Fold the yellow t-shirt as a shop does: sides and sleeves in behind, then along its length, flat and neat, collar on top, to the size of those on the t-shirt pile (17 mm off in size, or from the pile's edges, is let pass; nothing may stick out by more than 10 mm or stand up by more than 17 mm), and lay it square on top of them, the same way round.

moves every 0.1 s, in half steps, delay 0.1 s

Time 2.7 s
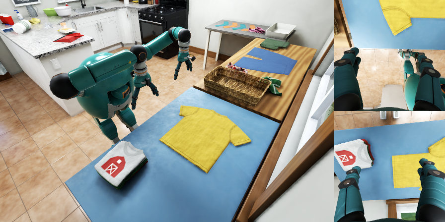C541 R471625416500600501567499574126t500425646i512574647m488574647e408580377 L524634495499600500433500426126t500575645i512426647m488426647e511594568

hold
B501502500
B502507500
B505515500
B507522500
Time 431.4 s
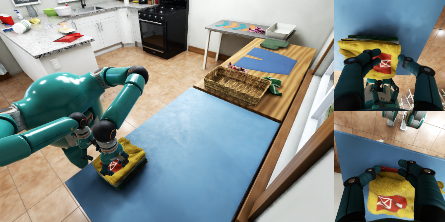C541 R406676372500600499540501592038t500472646i512527647m488527647e373594309 L443659340492600502441497419037t500528645i512473647m488473646e467591411

R493468482498508499500 L481510485
R496470479497510500500 L480510487
R498476473497512500500 L481510488
R502482464497514498500 L481512488
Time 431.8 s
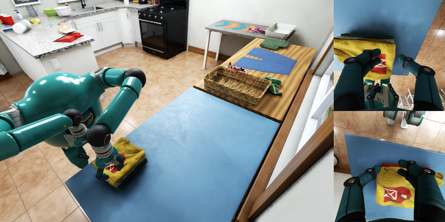C541 R404670369501600498546502589038t500472646i512527647m488527647e368590308 L439661337492600502442497419037t500528645i512473647m488473646e465592408

R508486453497514498500 L483514489498500499500
R511490450496514499500 L482514491e487498487
R512496459496512499500e478494493 L480516493
R510500470497512498500 L482520494
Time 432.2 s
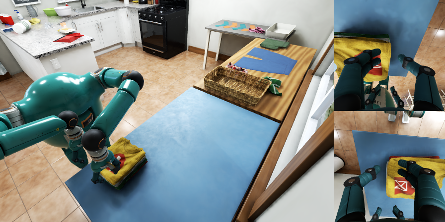C541 R406667360502600496555503583038t500472646i512527647m488527647e361589305 L435664334492600501441497419037t500528645i512473647m488473646e462593405

R509510479498512499500 L482524497498500499500
R507520485500510500500 L486526499
R504524491500508500500 L491522498
R502524494 L494522498
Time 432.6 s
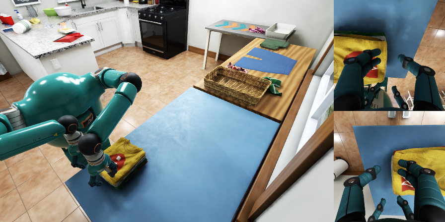C541 R408668354502600494562503579038t500472646i512527647m488527647e359589304 L431669334493600501441497419037t500528645i512473647m488473646e461595403

R501522496500502500500 L496522499
R501520498 L497522500
R501520498 L499522502
R500518500 L500520500
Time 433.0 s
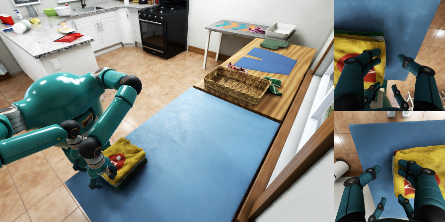C541 R408673353502600494564503577038t500472646i512527647m488527647e360592303 L430673333493600501442497419037t500528645i512473647m488473646e461597402

R500516500 L500518500
R499514502 L500516500
R500510500i500499500 L500510500
hold
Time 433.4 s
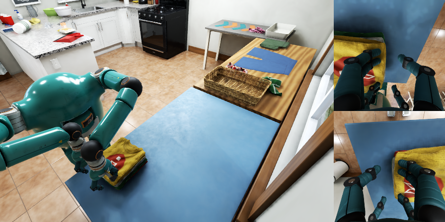C541 R409676353502600494564503577037t500472646i512527647m488526647e361594303 L430677333493600501442496419037t500528645i512474647m488473646e461599401

L501504498m500500501
R498506496m500501500 L502504497500498500500
R499506494 L502504497
R501506496499498502500 L502504497m500501500
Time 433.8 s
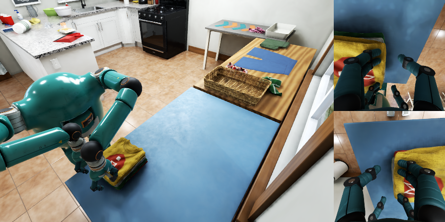C541 R409676353502600494564503577037t500472646i512526646m488526647e361594302 L430677333494600501442497418037t500528645i512474646m488473647e461599401

R502506494 L505504496i500499500
R502506494499498502500i500501500 L505504496
R502506494 L505504496
R502504494499498502500 L505504496500498500500
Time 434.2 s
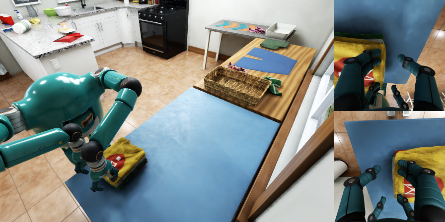C541 R409677353502600495562503578037t500472646i512526646m488526646e361595302 L430677333494600501442497418036t500528645i512474646m488474647e461599401

R503504492 L505504496m500499500
Ri500501501 L505504496i500498501
R502504494498498499500 L505504496
R502504494
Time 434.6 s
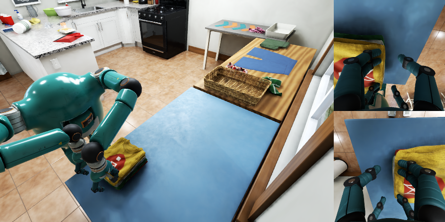C541 R409677352502600494562503579037t500472646i512526646m488526646e360595302 L431677332494600501443497418036t500528645i512474646m488474646e460600400

L504502498
Ri500501501
Li500498501m500498500
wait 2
Rm500501501 Lm500499501
hold
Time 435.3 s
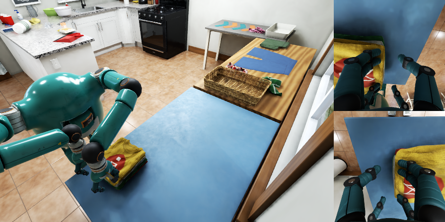C541 R409677351503600494561503579037t500472646i512526646m488526647e360595302 L431677332494600501443497418037t500528645i512474647m488474647e460600400

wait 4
Rm500502500
hold
hold
hold
Ri500502501 Li500498500
Rm500501500
hold
R501504498499500502500
hold
R502504497 L504504498
L504504498500498500500m500498500
R502506494 L505504496
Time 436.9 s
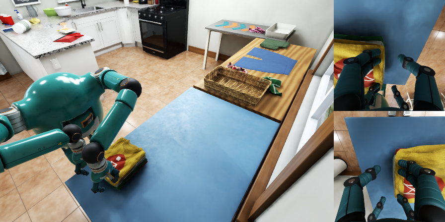C541 R410677351502600494561503579037t500472646i512527647m488527646e360595302 L432677332494600501443497418037t500528645i512473646m488474647e460600400

hold
R505504494500498500500m500501501 L507504498m500499500
R505504494 L507502498
R505504494 L508502496498498499500
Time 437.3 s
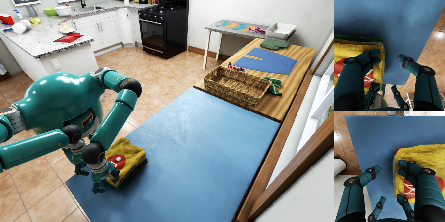C541 R410677351503600495560503580038t500472646i512527647m488527647e360595302 L432677331494600501444497417037t500528645i512473646m488473646e460600400

Ri500501501 Li500499501
R504504495 L504502498
R504496495 L504492498
R502486497 L504482498
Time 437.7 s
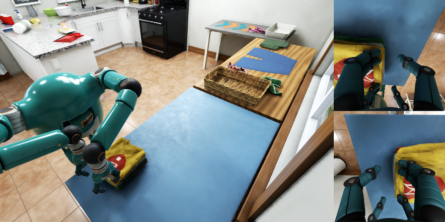C541 R410677350502600495560503580038t500472646i512527647m488527647e360595302 L433677331494600500445497417037t500528645i512473647m488473646e460600400

R501476498m500499500e495478506 L501474498
R500470500e494474508 L499470502i500501499m500501500
R500468503i500499499e495480506 L502468504m500501500
R502470507500498500500 L505470506502502501500
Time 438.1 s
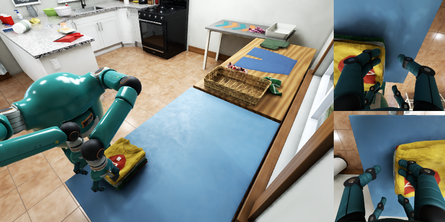C541 R411671350502600494560503580038t500472646i512528648m488527647e358592302 L433672331494600500444497417037t500528645i512473647m488473647e460598401

R507470510498498499500 L508470509
R508470516 L512470514502502501500
R509472522 L515470519
R510472523500498500500 L517472523500502503500
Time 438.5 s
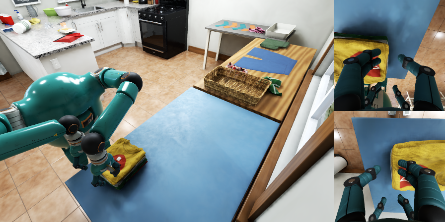C541 R412665353503600494559503580037t500472646i512527647m488527647e359588304 L435665333493600501443497418037t500528645i512474646m488473647e462594404

R513474525 L519476525
R512478527 L521478526500502500500
R511482526498500499500 L519482525500502500500
R510486523 L519486522
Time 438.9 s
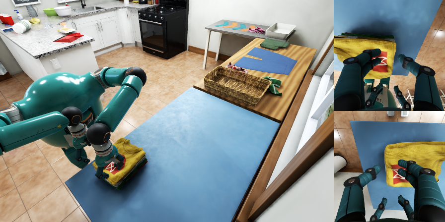C541 R414659358503600494559503581037t500472646i512527647m488527647e363585307 L440660339493600501442496418037t500528645i512474646m488474647e466591409

R506492515 L512492514
hold
R500500500
hold
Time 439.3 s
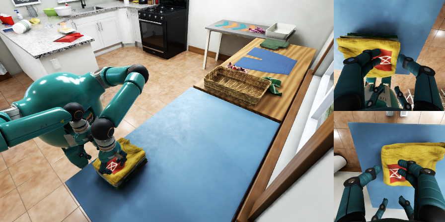C541 R415658361504600493559504581037t500472646i512527647m488527647e365584309 L442658341492600501442496419037t500528645i512474646m488474647e468590413

R502500501
R506504509502504501500 L500506503501500498500
R510510520504510501500 L502512507504500495500
R512514527504514501500 L504518508505500494500
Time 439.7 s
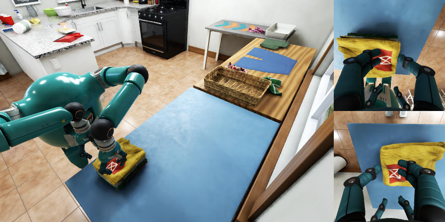C541 R416659363503600494561503579037t500472646i512527647m488527647e367585310 L442659342494600502442498419037t500528645i512474646m488474647e468590412

R514516528504514501500e526502515 L504520508505500494500
R515520527507516500500e525504514 L502522507505500494500e493500492
R513522525507518500500 L501522506505500494500e492498491
R509524522507518500500 L500524503505500494500
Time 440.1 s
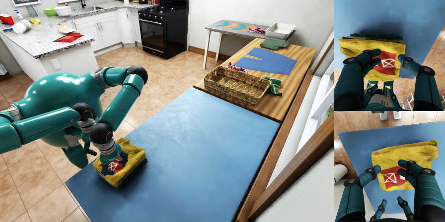C541 R419662368502600498569500572037t500472646i512527647m488527647e371585312 L442663343498600505442503419037t500528645i512474646m488474647e467591411

R507526518506514502500 L500528503504500495500
R506528515504508501500 L499530502502500497500
R506530512 L500530500
R504530508 L500528500
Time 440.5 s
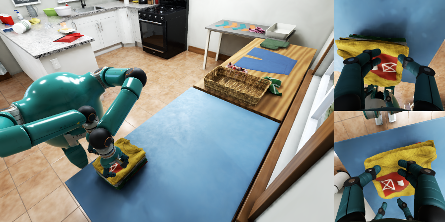C541 R420668372501600501575498566037t500472646i512527647m488527647e376588314 L442669344501600508442507419037t500528645i512474646m488474647e466592409

R501528506 L500526500
R499526502 L500524500
R498526499 L500524500
R500522500 L500520500
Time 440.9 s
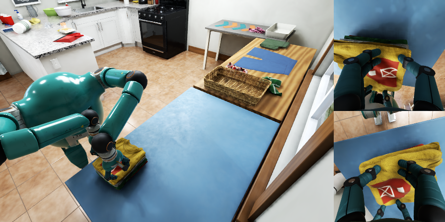C541 R421674373501600501575498566037t500472646i512527647m488527647e378591314 L442675344501600508442507419037t500528645i512474646m488474647e466595408

R500518500 L500516500
R500512500 L500510500
Rm500501500
Rt500501500 Lt500501501
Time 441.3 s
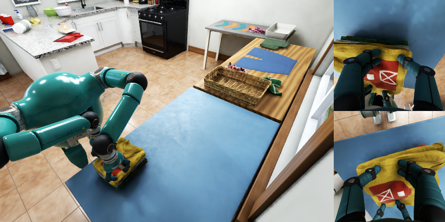C541 R421676373502600501575498566037t500472646i512526646m488526646e379593314 L442677344501600507442507419036t500527645i512474646m488473647e466597407

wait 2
Ri500501501
R500496497 L502494501t500502501
R500484500 L502482501
R504472505m500501501 L495470504
R509464512e500474513 L488462503501500498500
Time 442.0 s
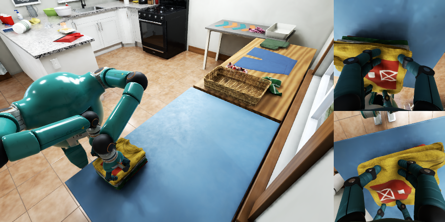C541 R421674373501600501575498566037t500473646i512527647m488527647e379592314 L442675344501600508442507419037t500528646i512474646m488474647e466595408

R511472516 L484472505t500500499
R512490517m500499500 L482492507503500500500t500499499e491486498
R512514514 L485514506
R507532510 L488532503
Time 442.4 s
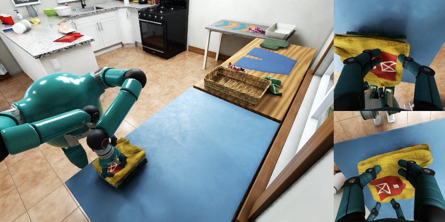C541 R423670376501600501575498566037t500473646i512527647m488527647e380589317 L439670345502600508442508419037t500528646i512474646m488474647e465592408

R504538505 L493540502
R500530503 L500530500
R500518500 L500518500
Rt500499500m500501500 L500508500
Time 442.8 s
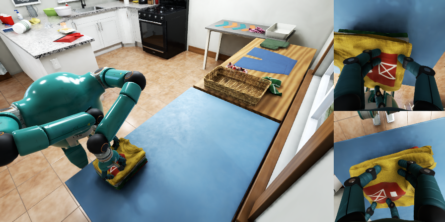C541 R424676378501600501575498566036t500473645i512526647m488526647e384593318 L438677345502600509442508419036t500527645i512474646m488474647e465595407

Lt500501501
Rm500502500
Ri500501499
Ri500501500m500502501 Lt500502501
Ri500501500 Li500500501
Rm500503501
Lt500503501
Rm500503502
R498506499i500501501
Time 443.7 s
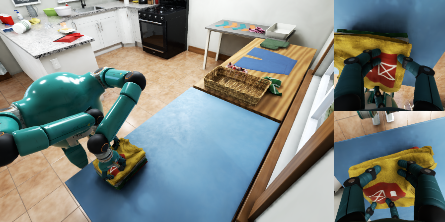C541 R424676378502600501575498566036t500472645i512526646m488526646e383593318 L438677345502600508442508419036t500527645i512473647m488473647e465595407

R498498499 L502496501
R498486499 L502486501t500503501
R502476501i500501500m500503501 L500476500501500498500
R505470504 L501468498i500500499
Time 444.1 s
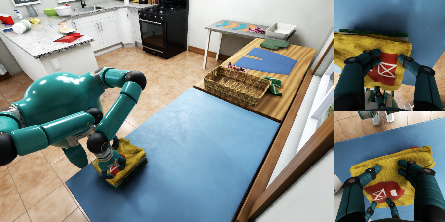C541 R424674378501600501575498566038t500472645i512527647m488528648e383592318 L438674345502600509442508419038t500529646i512473647m488474647e465594407

R508474509i500500499m500500499 L501464498499500502500t500499499
R510482513i500499500m500498499 L502464497496500505500
R514490518 L506464495495500506500
R516492522 L509464492495500506500t500499500
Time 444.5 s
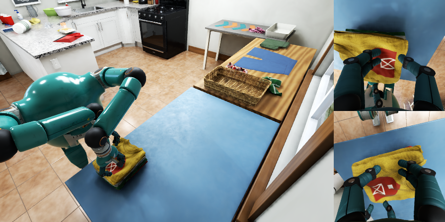C541 R425669380501600501575498566038t500472645i512527646m488527647e383590319 L438668345500600507442506419037t500528645i512474646m488474647e465591409

R516496525 L510464490495500506500
R515498524e519494525 L510466487496500505500
R514506518 L511468486496500505500
R511514511 L512470484496500505500
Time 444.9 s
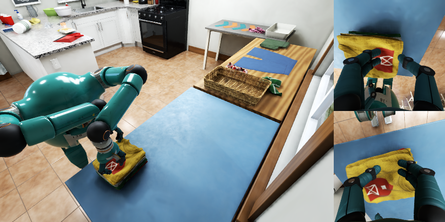C541 R429669385501600501575498566037t500472645i512526647m488527647e387590324 L440660342496600504442501419037t500528645i512474646m488474647e466590411

R508522509 L514474485496500505500
R507524508 L513478487496500505500
R504522505 L506488492
R503520502 L502496497
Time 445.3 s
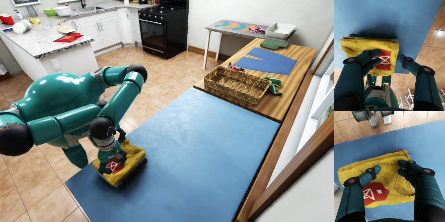C541 R430673387501600501575498566037t500472645i512526647m488527647e390592326 L443655339492600501442496419037t500527645i512474646m488474647e467589412

R502520501 L498500499
R502518501
R502510501
Rt500501500i500501500
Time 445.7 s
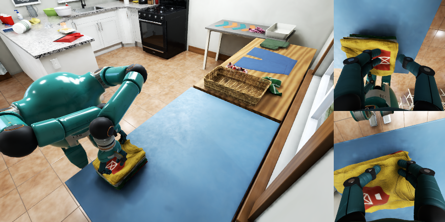C541 R431676387501600501575498566037t500471645i512526646m488526647e392594326 L443654339492600501442496419037t500527645i512474646m488474647e466589412

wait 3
R500504500t500502500
R500492500
R500478500i500502501
R500468500498498499500
